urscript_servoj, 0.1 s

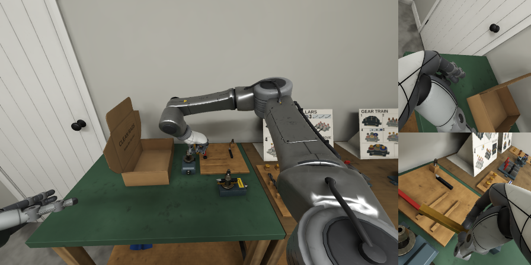R joints 92 67 -92 95 -101 106 -23, 594 -364 154, 19 -5 -98, -33 -94 -1, 0, tips 18 42 122, 19 64 123, 7 49 68, -11 46 60. L joints 36 43 -9 142 -137 90 -47, 520 90 257, 43 -86 -29, -77 -51 37, 104, tips 9 10 133, 25 -112 135, 6 -113 135, -11 -113 131. Torso joints 706. Base. Camera 130 -52 571, 72 -50 -49, -57 -82 0
servoj([1.6116, 1.1639, -1.6044, 1.6653, -1.7671, 1.8504, -0.3975]) # right
rq_move(255) # right
set_thumb([0.018, 0.042, 0.122]) # right
set_index([0.019, 0.064, 0.123]) # right
set_middle([0.007, 0.049, 0.068]) # right
set_ring([-0.011, 0.046, 0.060]) # right
servoj([0.6224, 0.7429, -0.1507, 2.4851, -2.3962, 1.5740, -0.8281]) # left
rq_move(0) # left
set_thumb([0.009, 0.010, 0.133]) # left
set_index([0.025, -0.112, 0.135]) # left
set_middle([0.006, -0.113, 0.135]) # left
set_ring([-0.011, -0.113, 0.131]) # left
set_torso([0.706])
set_base([0.000, 0.000, 0.0000])

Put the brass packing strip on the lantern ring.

servoj([1.6309, 1.0026, -1.7332, 1.4129, -1.5323, 1.8249, -0.3032]) # right
set_thumb([0.021, 0.065, 0.111]) # right
set_index([0.024, 0.042, 0.111]) # right
servoj([0.6165, 0.7429, -0.1521, 2.4865, -2.3989, 1.5683, -0.8299]) # left
set_torso([0.708])
set_base([0.000, 0.000, 0.0002])
